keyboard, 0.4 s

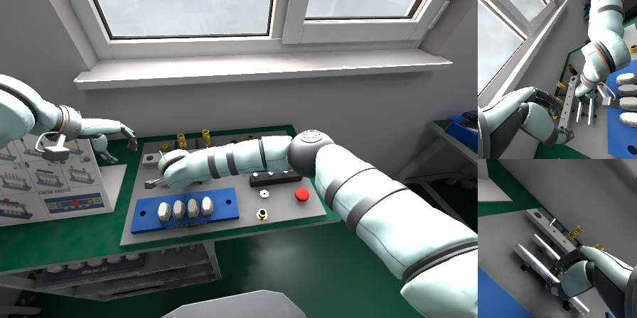R -168 518 355, -7 100 -1, -16 0 99, 11, tips 13 27 104, 20 51 105, 5 51 104. L -270 335 303, 0 100 0, -52 0 -85, 35, tips 13 -16 105, 20 -63 106, 5 -63 105. Base. Head -9 41. Camera 551, 2 76 65, 100 -2 0

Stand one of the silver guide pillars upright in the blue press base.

R> d4 r44 s2 i1 q5 l7 x11 index 0 -2 -1 L> x1
